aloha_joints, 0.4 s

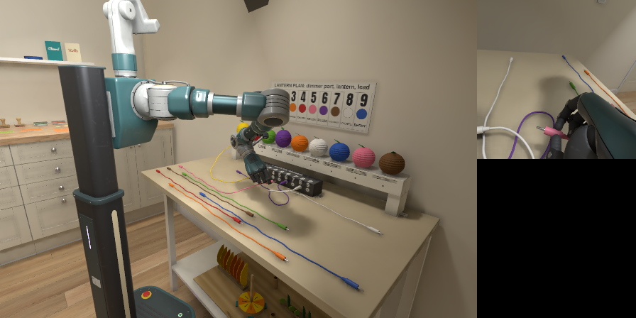R joints 91 67 -124 117 -115 110 26, 350 -418 58, 19 -42 -89, -80 -59 10, 0, tips 18 36 106, 19 58 108, 6 45 63, -10 43 56, -22 41 51. Torso joints 704. Base. Camera -526 -763 442, 84 47 -29, 49 -87 2
[1.588, 1.175, -2.159, 2.041, -2.003, 1.921, 0.455, 0.00, 0.018, 0.036, 0.106, 0.019, 0.058, 0.108, 0.006, 0.045, 0.063, -0.010, 0.043, 0.056, -0.022, 0.041, 0.051, 0.704, 0.000, 0.000, 0.000]

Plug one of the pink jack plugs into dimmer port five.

[1.603, 1.127, -2.202, 2.063, -2.200, 1.881, 0.255, 0.00, 0.018, 0.044, 0.102, 0.020, 0.050, 0.103, 0.006, 0.045, 0.063, -0.010, 0.043, 0.056, -0.021, 0.041, 0.051, 0.704, 0.000, 0.000, 0.000]
